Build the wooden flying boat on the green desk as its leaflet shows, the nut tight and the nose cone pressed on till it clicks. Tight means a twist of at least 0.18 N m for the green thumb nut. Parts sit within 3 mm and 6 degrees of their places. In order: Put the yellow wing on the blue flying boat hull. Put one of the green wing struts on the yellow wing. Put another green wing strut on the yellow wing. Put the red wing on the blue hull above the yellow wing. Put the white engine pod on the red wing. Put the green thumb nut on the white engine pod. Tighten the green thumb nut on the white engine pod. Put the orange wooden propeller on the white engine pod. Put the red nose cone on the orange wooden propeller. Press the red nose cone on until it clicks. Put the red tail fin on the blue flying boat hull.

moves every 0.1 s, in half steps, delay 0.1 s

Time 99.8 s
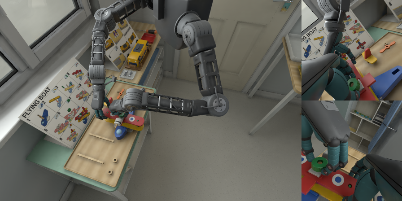C553 R436690373519598494470500405047t515514624i523576625m506576625r490543556e432622487 L458683366501600500595499469031t516475624i523429625m506429625r490460563e566652356

L498498501500426503500t499494499i500502500m500502500r500500502
L498500501500472503500t500488497i500506499m500505499r500500499
L499500498499534498500t501484496i499508499m500507498r500500497
L502500499499582498500i499506499r500500497
L500500497500608500500t502484496i499506499m500507498r500500497e474464467
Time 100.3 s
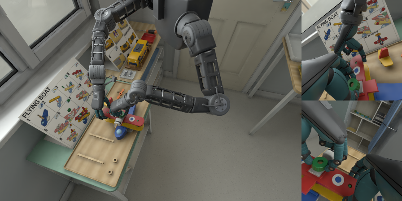C553 R436690373519598494470500405047t515514624i523576625m506576625r490543556e432622487 L458683366501600500600499495027t515473624i524431625m506431625r490460562e569656359

L499500498502614499500i499507498r500500497
L498500501502618499500t500485496
L498500501502618499500t500486496m500506498r500499498
L498500501503588500500t500494499i500503500m500503500r500500499
L500500503t500501500i500499500m500499500r500500501
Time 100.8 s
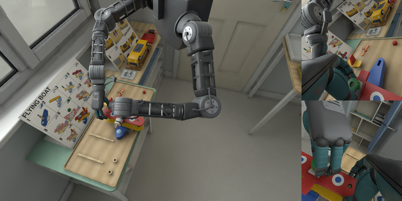C553 R436690372519598494470500405047t514514624i523576625m506576625r490543556e432622487 L458683366500600499552499415026t517472624i523431625m506431625r490459559e556651353

L503500503500478500500t500502500i500497500m500497500
L503502503500422500500e565502507
Rt502516498 L504502502500392500500m500499500
L501502502500384500500i500501500m500501500e578504517
L498498501498386501500t500501500i500501500r500500501e553532536
